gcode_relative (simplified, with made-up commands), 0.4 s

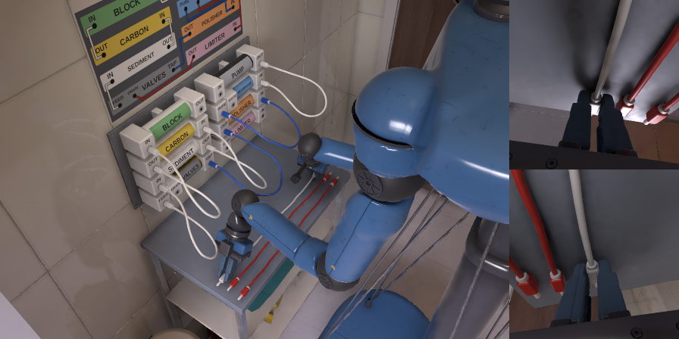R 450 -235 759, 12 -41 -90, 99 9 9, 14. L 454 253 758, 0 52 -86, -100 0 0, 13. Base. Camera -62 728 1831, 45 -56 -70, -81 -59 -5

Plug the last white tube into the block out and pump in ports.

T1 G91 G1 X-1.6 Y-1.7 Z7.1 A0.0 B-0.3 C0.2 S0.0
T2 G91 G1 X-1.0 Y-1.8 Z6.8 A-0.2 B-0.2 C-0.3 S0.0
